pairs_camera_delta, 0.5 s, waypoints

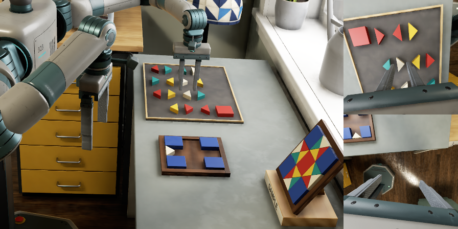R -192 40 1430, -8 87 48, -16 47 -87, 128. L 58 -102 2099, -8 87 48, -99 -3 -11, 41. Camera 967, 8 -87 -48

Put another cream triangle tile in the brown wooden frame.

R: position x=+0 y=+0 z=+0 rotation rx=+0.0 ry=+0.0 rz=-0.1 | L: position x=-3 y=+19 z=+10
